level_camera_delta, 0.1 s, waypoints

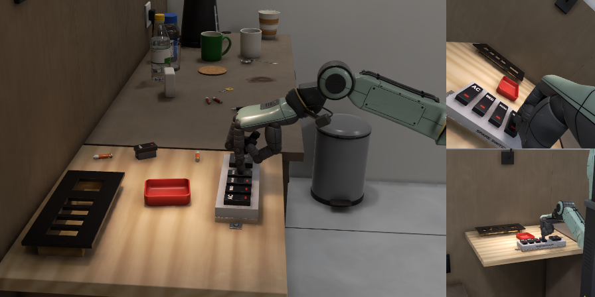R 50 562 1188, -26 96 2, -96 -26 7, 0, tips 27 53 96, 23 58 149, 7 52 90, -14 48 80. Base. Camera 625, 1 40 91, 100 -2 0

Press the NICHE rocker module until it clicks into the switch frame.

R501489541500500499500t500499501i500500500m500500500r500500500 B499500500
